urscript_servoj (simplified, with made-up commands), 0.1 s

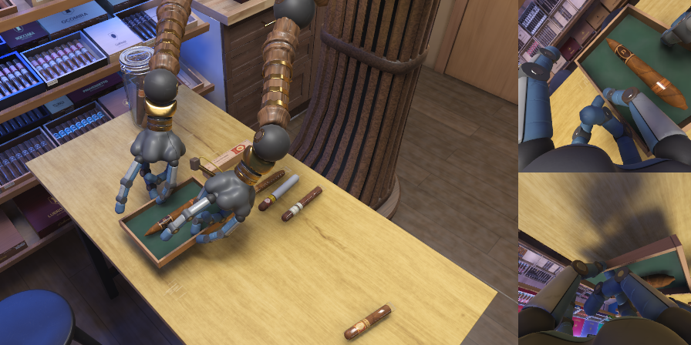R joints 19 49 -79 66 40 -58 -46, 828 16 836, 37 21 -91, -12 98 17, 1, tips 0 -8 179, -26 0 113, 0 12 180, -109 0 179. L joints -52 49 101 83 -6 -59 30, 825 183 835, 65 -20 -73, -11 -98 17, 2, tips 0 9 179, 110 0 179, 0 -13 180, 26 0 113. Torso joints 490. Camera 1186 754 1703, -49 -50 -71, -71 70 0
right: servoj([0.3316, 0.8526, -1.3823, 1.1596, 0.6949, -1.0203, -0.7981])
right: rq_move(254)
right: set_thumb([0.000, -0.008, 0.179])
right: set_index([-0.026, 0.000, 0.113])
right: set_middle([0.000, 0.012, 0.180])
right: set_ring([-0.109, 0.000, 0.179])
left: servoj([-0.9060, 0.8470, 1.7706, 1.4529, -0.1089, -1.0238, 0.5190])
left: rq_move(252)
left: set_thumb([0.000, 0.009, 0.179])
left: set_index([0.110, 0.000, 0.179])
left: set_middle([0.000, -0.013, 0.180])
left: set_ring([0.026, 0.000, 0.113])
set_torso([0.490])

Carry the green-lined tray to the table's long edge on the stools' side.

right: servoj([0.4336, 0.8462, -1.3969, 1.1923, 0.7284, -1.0210, -0.8795])
right: rq_move(255)
right: set_thumb([0.000, 0.000, 0.174])
right: set_index([-0.026, 0.000, 0.114])
right: set_middle([0.000, -0.001, 0.173])
left: servoj([-0.9722, 0.8835, 1.7844, 1.4268, -0.1577, -0.9489, 0.5685])
left: rq_move(255)
left: set_thumb([0.000, 0.004, 0.176])
left: set_middle([0.000, 0.000, 0.173])
left: set_ring([0.026, 0.000, 0.114])
set_torso([0.489])
